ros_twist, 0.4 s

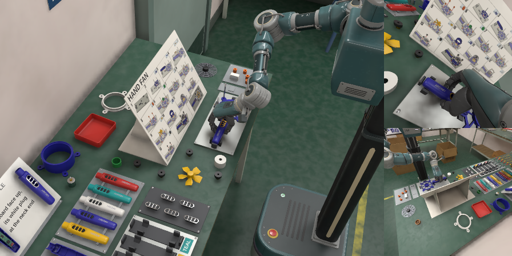R 425 103 782, 0 0 -100, 100 -1 0, 24, tips 16 26 124, 24 65 125, 7 66 125, -10 43 56, -22 42 51. Base. Camera 194 1232 1963, 20 -67 -72, -94 -34 5

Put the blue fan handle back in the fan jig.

twist: {linear: {x: 0.000, y: 0.000, z: 0.000}, angular: {x: 0.00, y: 0.00, z: 0.00}}
gripper: {position: 0.029}
thumb: {thumb_x: -0.007, thumb_y: -0.090, thumb_z: 0.034}
index: {index_x: 0.007, index_y: 0.049, index_z: 0.016}
middle: {middle_x: 0.005, middle_y: 0.049, middle_z: 0.021}
ring: {ring_x: 0.000, ring_y: 0.000, ring_z: 0.000}
little: {little_x: 0.000, little_y: 0.000, little_z: 0.000}
cmd_vel: {linear: {x: 0.000, y: 0.000}, angular: {z: 0.000}}
